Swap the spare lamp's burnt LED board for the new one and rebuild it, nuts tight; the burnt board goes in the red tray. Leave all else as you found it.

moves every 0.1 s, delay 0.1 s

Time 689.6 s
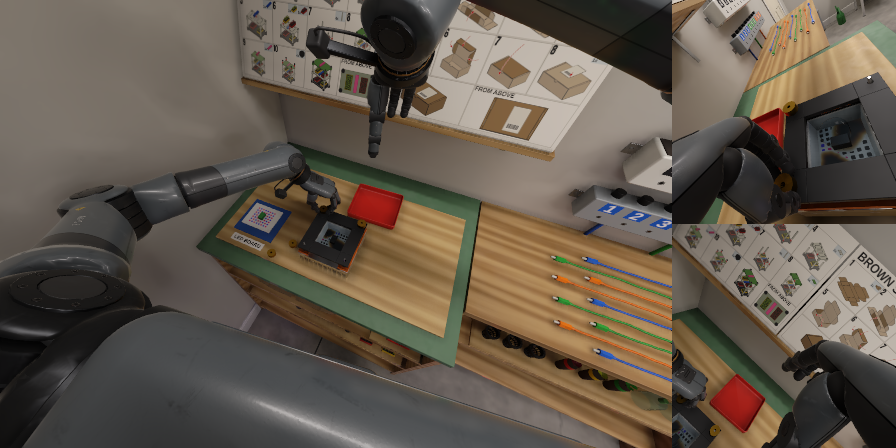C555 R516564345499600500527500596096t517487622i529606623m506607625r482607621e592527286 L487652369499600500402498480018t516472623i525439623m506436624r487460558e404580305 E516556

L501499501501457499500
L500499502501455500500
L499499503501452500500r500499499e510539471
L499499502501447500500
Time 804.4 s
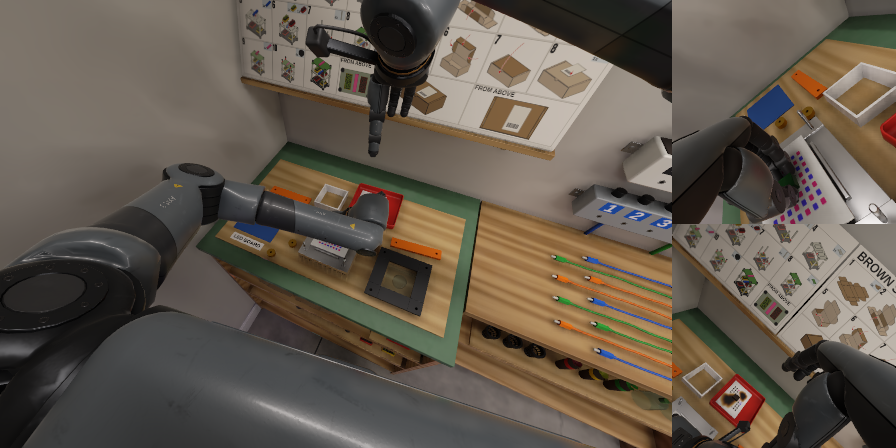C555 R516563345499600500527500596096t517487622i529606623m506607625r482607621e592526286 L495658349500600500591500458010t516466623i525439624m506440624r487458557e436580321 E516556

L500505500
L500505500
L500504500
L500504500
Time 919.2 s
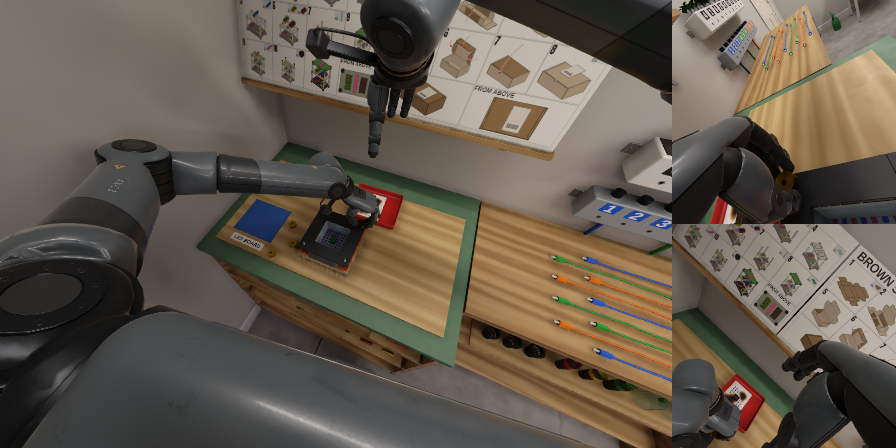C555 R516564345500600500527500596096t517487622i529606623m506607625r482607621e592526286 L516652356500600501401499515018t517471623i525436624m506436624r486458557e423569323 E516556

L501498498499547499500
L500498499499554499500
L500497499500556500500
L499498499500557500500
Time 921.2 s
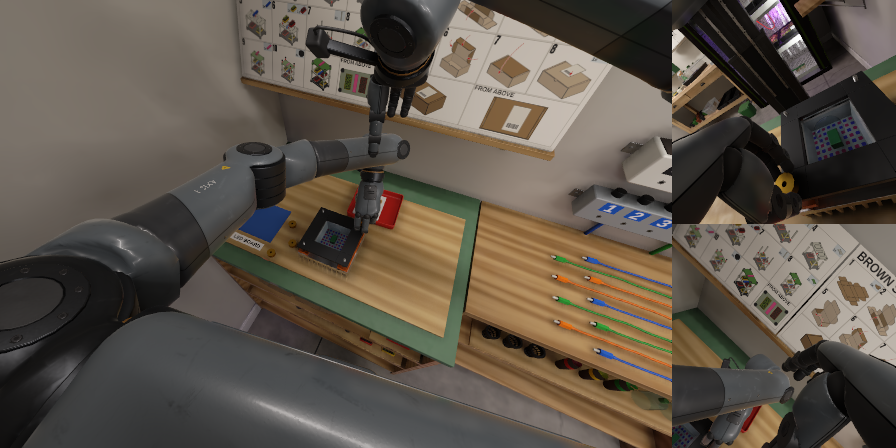C555 R516564345499600500527500596096t517487622i529606623m506607625r482607621e592526286 L515652356500600500496500600024t516475624i525435624m506435624r486458557e460572324 E516556

L499497498500446501500t501503499i501494500m500494500r500500501e438499504
L500497498500444500500t501504500i501494501r500501505
L502498498500444500500m500496500r500501505
L503499497500445500500r500501505e447494492
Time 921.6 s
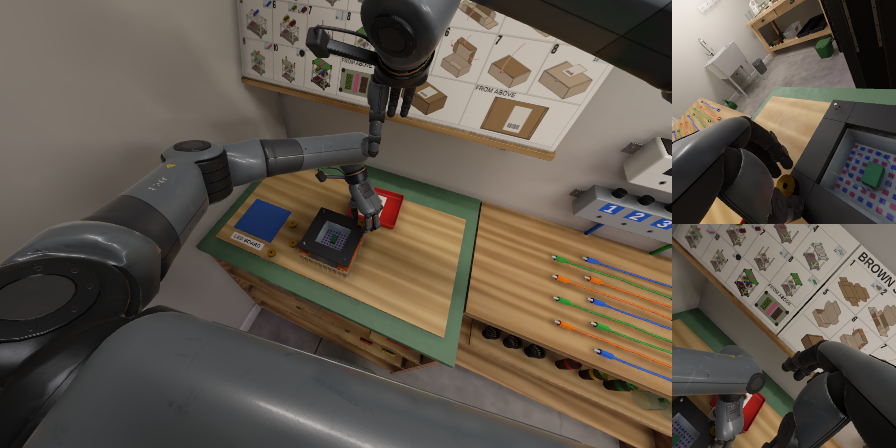C555 R516564345500600500527500596096t517487622i529606623m506607625r482607621e593526286 L516651356499600500431499572032t517478623i526429625m506429624r487458560e441572325 E516556

L503500499500450500500i500499500r500501505
R501500500 L502501500500456499500r500501504
L501501501500460499500
L500500502500465499500r500500501
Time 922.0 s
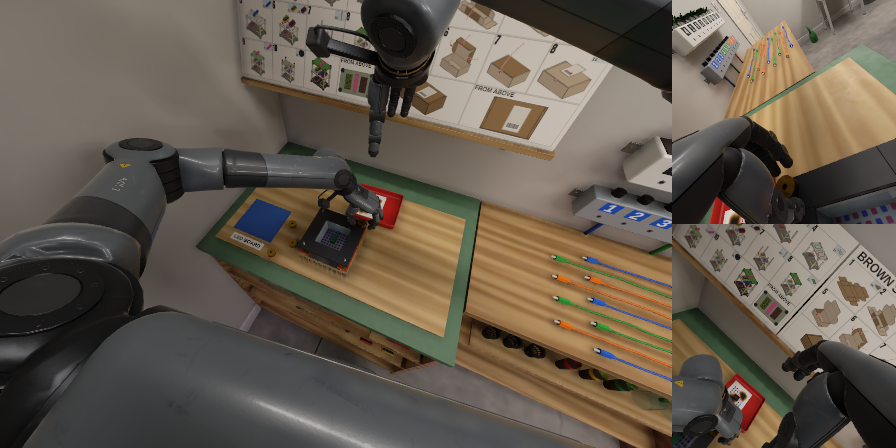C555 R516563345499600500527500596096t517487622i529606623m506607625r482607621e592526286 L516651356499600500400499502035t517479624i526428625m506428624r487460566e421568322 E516556

L499500502501466499500r500500501
L500499501501464499500
L501499501501458499500
L500499502501452500500
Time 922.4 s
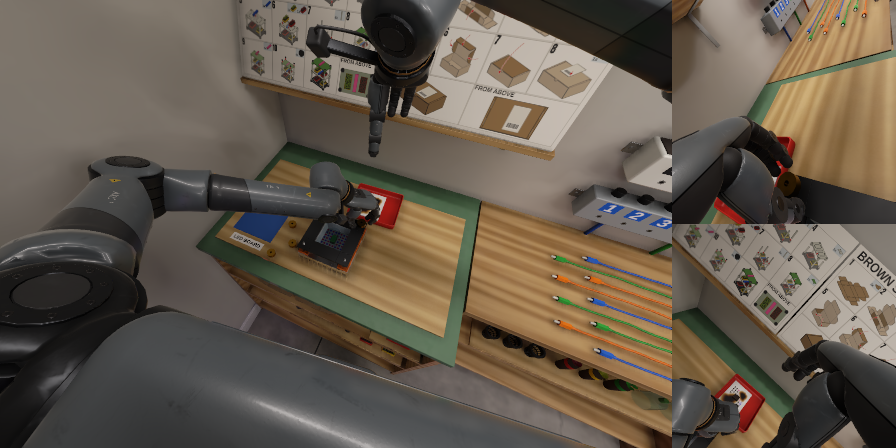C555 R516564345499600500527500596096t517487622i529606623m506607625r482607621e592526286 L516651356499600499414499449035t517479624i526428625m506428624r487460567e415577315 E516556

L500499501501446500500
L500500500501444500500
L501501499501443500500
L501500499501443500500e545531489
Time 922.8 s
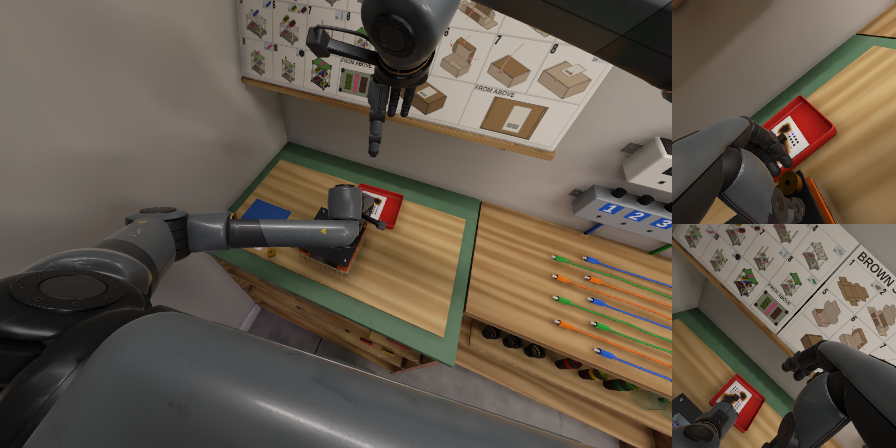C555 R516563345500600500527500596096t517487622i529606623m506607625r482607621e592526286 L516651356500600499480499402035t517479624i526428625m506428624r487460567e424596306 E516556

R500500500 L500501499501443501500
L500501500501443501500
L501501501501443501500e560513490
L501501502500447501500
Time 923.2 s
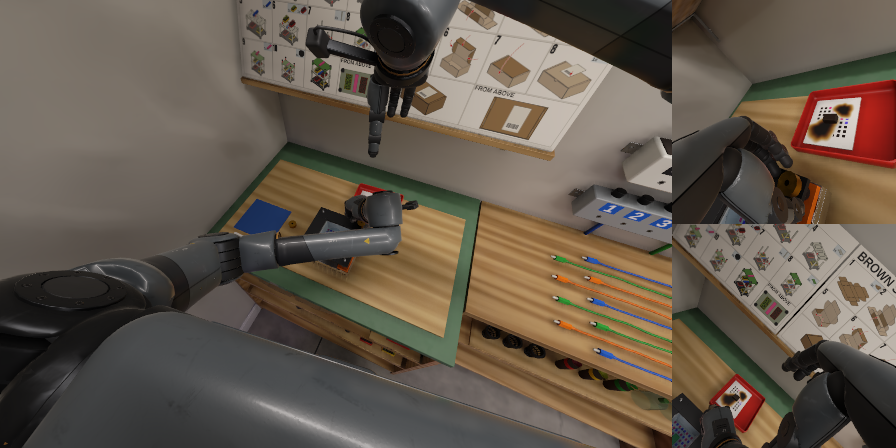C555 R516564345500600500527500596096t517487622i529606623m506607625r482607621e592526286 L516652356501600500562499421035t517479624i526428625m506428624r487460567e447605301 E516556

L501500501500466501500
L500500499500487501500
L499499500
hold
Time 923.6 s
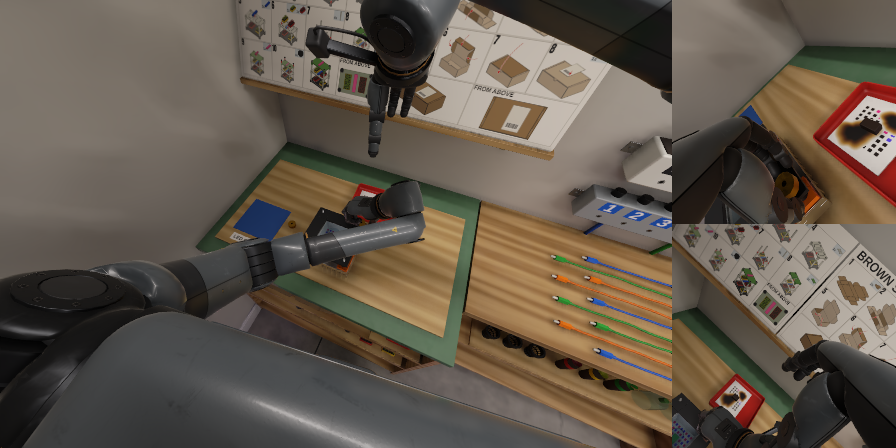C555 R516564345499600500527500596096t517487622i529606623m506607625r482607621e592526286 L515652357501600500583499444035t517479624i526428625m506428624r487460567e457606300 E516556

hold
hold
L501500501
L501500501
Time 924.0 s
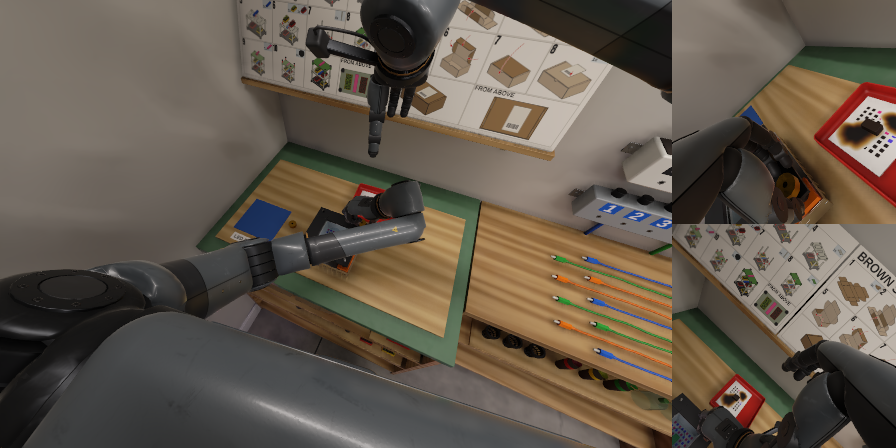C555 R516564345499600500527500596096t517487622i529606623m506607625r482607621e592526286 L516652357500600500582500443035t517479624i526428625m506428624r487460567e457605300 E516556

hold
hold
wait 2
Lt500495500i499505500m500504501
L500500500500501501500t500489500m500510501
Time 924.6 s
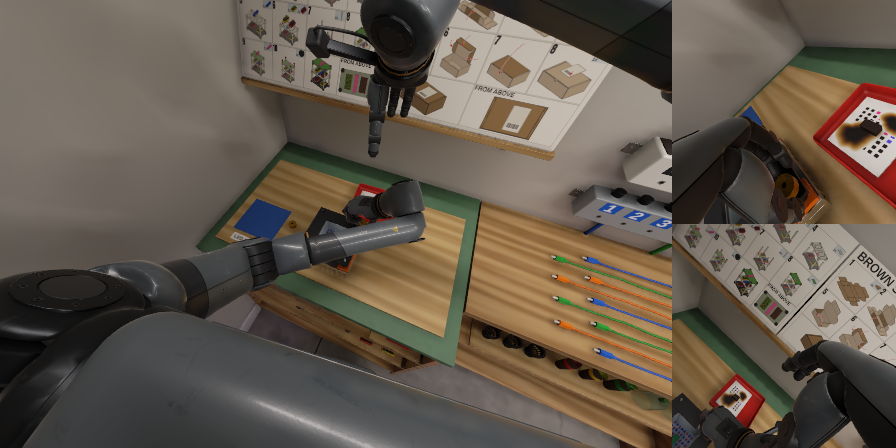C555 R516564345500600500527500596096t517487622i529606623m506607625r482607621e592526286 L516652357501600500582500443035t517479624i526428625m506428624r487460567e457605300 E516556

L500500499500502501500t500493500i499506500m500505500
L500499499t500501500i499506500m500506500
L499500500500501500500t500498499i500502499m500502499
L499500500500505500500t500491498i500503499m500505498r500500498
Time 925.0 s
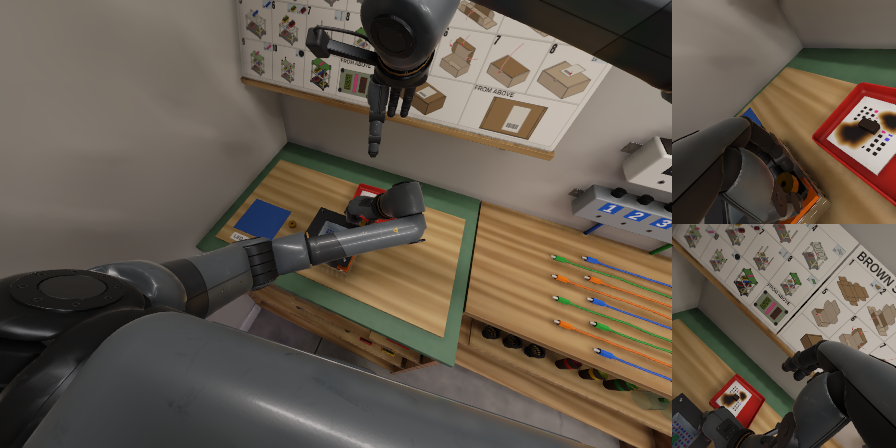C555 R516564345499600500527500596096t517487622i529606623m506607625r482607621e592526286 L516652357500600500581500442023t517475624i525436625m506436625r487460567e457605300 E516556

L500499499500525500500t501486497i500503499m500505498r500500497e472499506
L500499498500546500500t500492498i500501500m500503499r500500497
L500499498500557499500t500492498i500501499m500504498r500500497
L500500499500559499500t500491498i500503499m500506498r500500497e441481511
